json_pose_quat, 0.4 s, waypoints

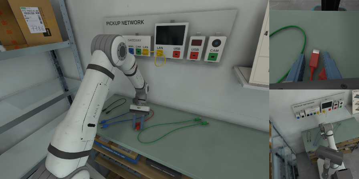R 461 15 18, -57 -20 -79, -27 96 -4, 34. Base. Camera 44 -264 549, 72 50 -49, 55 -83 -4
{"arm": {"position": [0.461, 0.015, 0.018], "rotation": [0.314, 0.123, -0.939, 0.063], "gripper": 0.034}, "base": [0.000, 0.000, 0.000]}

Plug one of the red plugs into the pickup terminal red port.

{"arm": {"position": [0.462, 0.015, 0.019], "gripper": 0.000}}
